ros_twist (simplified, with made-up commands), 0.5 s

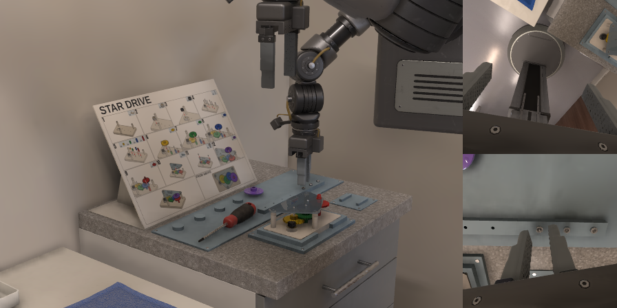R 408 -471 38, 0 0 -100, -5 -100 0, 22. L 315 39 394, 0 0 -100, 0 -100 0, 110. Camera -27 1119 593, 35 -89 -29, -93 -37 0

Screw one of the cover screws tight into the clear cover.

right_twist: {linear: {x: 0.001, y: 0.002, z: -0.022}, angular: {x: 0.00, y: 0.00, z: 0.00}}
right_gripper: {position: 0.022}
left_twist: {linear: {x: 0.000, y: 0.000, z: 0.000}, angular: {x: 0.00, y: 0.00, z: 0.00}}
left_gripper: {position: 0.110}
